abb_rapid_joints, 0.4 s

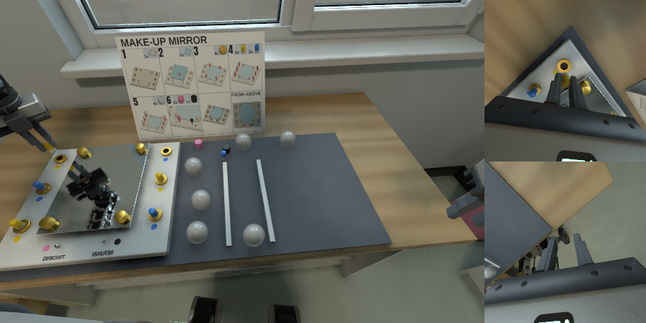R joints 96 94 -103 126 86 -85 50, 301 -384 156, 0 0 -100, -30 -95 0, 30. L joints 64 67 -68 60 -97 84 -142, 450 552 101, -1 0 -100, 73 -69 0, 14. Torso joints 403. Base. Head 5 52. Camera 115 6 509, 61 5 -79, 8 -100 0
T_ROB_R: MoveAbsJ [96.3,94.2,-103.2,126.2,85.6,-84.8,49.5], vmax, fine, tool0;
T_ROB_R: g_MoveTo 30.2;
T_ROB_L: MoveAbsJ [63.8,67.3,-67.6,60.2,-97.5,83.9,-141.9], vmax, fine, tool0;
T_ROB_L: g_MoveTo 14.2;
Set_torso [403.2];
Set_base [0.0,0.0,0.0];
Set_head [4.5,52.0];

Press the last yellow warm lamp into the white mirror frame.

T_ROB_L: MoveAbsJ [62.7,66.5,-68.0,58.1,-97.7,82.0,-143.7], vmax, fine, tool0;
T_ROB_L: g_MoveTo 0.0;
